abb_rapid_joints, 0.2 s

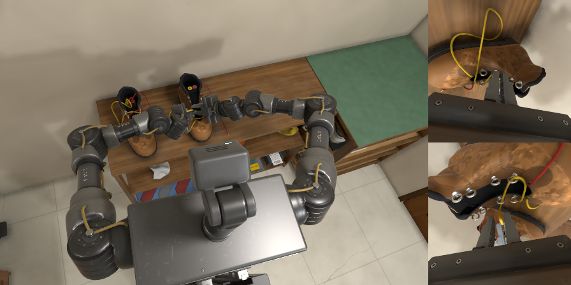R joints 71 38 -98 102 -19 -19 22, 597 -90 150, 48 61 -63, -74 -11 -67, 18. L joints 64 12 -86 95 -42 -58 47, 595 -45 144, 67 -31 -68, 73 11 67, 4. Torso joints 840. Base. Camera -26 91 1196, 39 -19 -90, -24 -97 10
T_ROB_R: MoveAbsJ [70.8,38.3,-97.9,101.5,-19.1,-18.8,21.8], vmax, fine, tool0;
T_ROB_R: g_MoveTo 18.5;
T_ROB_L: MoveAbsJ [64.3,11.6,-86.1,94.6,-42.2,-58.0,46.9], vmax, fine, tool0;
T_ROB_L: g_MoveTo 4.5;
Set_torso [839.8];
Set_base [0.0,0.0,0.0];

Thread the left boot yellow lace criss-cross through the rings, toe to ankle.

T_ROB_R: MoveAbsJ [70.3,37.4,-97.9,100.0,-18.7,-18.5,21.2], vmax, fine, tool0;
T_ROB_L: MoveAbsJ [64.3,11.6,-86.1,94.7,-42.2,-58.1,47.0], vmax, fine, tool0;
T_ROB_L: g_MoveTo 0.4;
